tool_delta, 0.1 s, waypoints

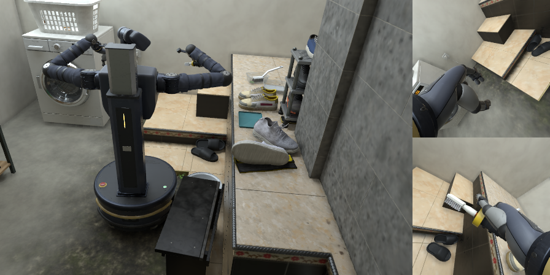R -16 730 2087, 11 98 17, 39 -20 90, 0, tips 66 96 78, 21 45 90, 5 41 84, -11 40 79, -29 45 71. L -631 728 2045, 0 100 0, -48 0 -88, 50, tips 15 -14 124, 23 -79 125, 6 -79 125, -10 -40 66, -22 -39 60. Base. Camera 1564, 3 53 85, 100 -6 0

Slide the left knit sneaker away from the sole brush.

R501500500500500500500t498499502i500498495m500500494r500500495l500500498 L500501500500500500499t500499500i500500500m500500500r500500500l500500500 B482500479
